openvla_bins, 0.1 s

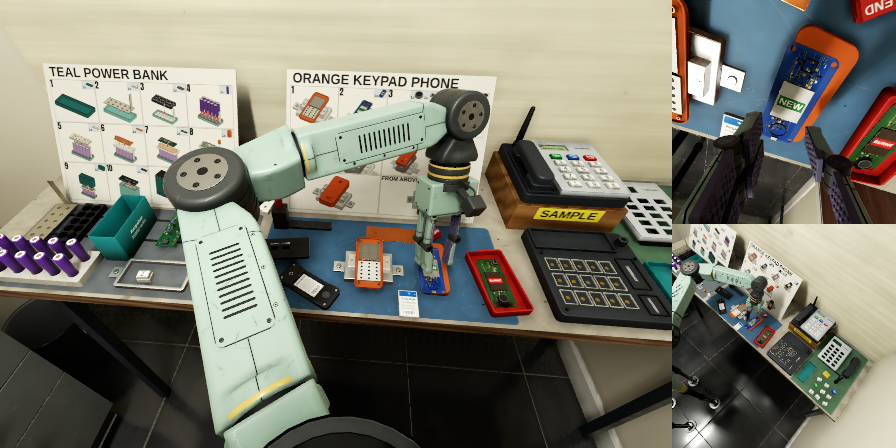R 181 58 591, 1 90 43, 96 -12 25, 37. Base. Head 4 45. Camera 1320, 0 -70 -71

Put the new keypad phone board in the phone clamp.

129 129 129 129 143 144 77 128 128 128 128 128
